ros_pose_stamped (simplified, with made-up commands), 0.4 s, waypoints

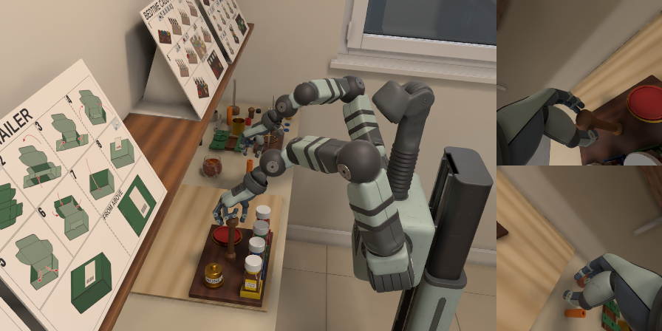R 461 -265 181, 0 0 -100, 99 -12 0, 14, tips 13 21 104, 13 58 105, 5 37 62, -8 34 55. L 468 72 163, -1 1 -100, -96 -29 0, 43, tips 13 -12 104, 20 -67 105, 6 -67 105, -9 -34 55. Base. Camera 321 1165 977, 9 -86 -51, -99 -14 6
right_pose: {position: {x: 0.4615, y: -0.2655, z: 0.1806}, orientation: {x: -0.748, y: -0.664, z: 0.000, w: 0.001}}
right_gripper: {position: 0.0140}
right_thumb: {thumb_x: 0.0128, thumb_y: 0.0207, thumb_z: 0.1043}
right_index: {index_x: 0.0128, index_y: 0.0581, index_z: 0.1053}
right_middle: {middle_x: 0.0052, middle_y: 0.0365, middle_z: 0.0619}
right_ring: {ring_x: -0.0081, ring_y: 0.0336, ring_z: 0.0552}
left_pose: {position: {x: 0.4677, y: 0.0717, z: 0.1628}, orientation: {x: -0.804, y: 0.594, z: 0.004, w: 0.000}}
left_gripper: {position: 0.0425}
left_thumb: {thumb_x: 0.0128, thumb_y: -0.0117, thumb_z: 0.1045}
left_index: {index_x: 0.0199, index_y: -0.0667, index_z: 0.1051}
left_middle: {middle_x: 0.0056, middle_y: -0.0669, middle_z: 0.1050}
left_ring: {ring_x: -0.0087, ring_y: -0.0337, ring_z: 0.0554}
base: {forward: 0.0000, left: 0.0000, turn_left: 0.000}

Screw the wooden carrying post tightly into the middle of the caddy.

right_pose: {position: {x: 0.4616, y: -0.2654, z: 0.1805}, orientation: {x: -0.748, y: -0.664, z: 0.000, w: 0.001}}
right_thumb: {thumb_x: 0.0127, thumb_y: 0.0209, thumb_z: 0.1043}
right_index: {index_x: 0.0128, index_y: 0.0574, index_z: 0.1053}
right_middle: {middle_x: 0.0052, middle_y: 0.0359, middle_z: 0.0615}
right_ring: {ring_x: -0.0081, ring_y: 0.0336, ring_z: 0.0553}
left_pose: {position: {x: 0.4676, y: 0.0712, z: 0.1613}, orientation: {x: -0.946, y: 0.323, z: 0.004, w: 0.000}}
left_gripper: {position: 0.0312}
left_thumb: {thumb_x: 0.0128, thumb_y: -0.0178, thumb_z: 0.1045}
left_index: {index_x: 0.0199, index_y: -0.0617, index_z: 0.1051}
left_middle: {middle_x: 0.0055, middle_y: -0.0619, middle_z: 0.1050}
left_ring: {ring_x: -0.0087, ring_y: -0.0337, ring_z: 0.0555}
base: {forward: 0.0001, left: -0.0001, turn_left: 0.000}
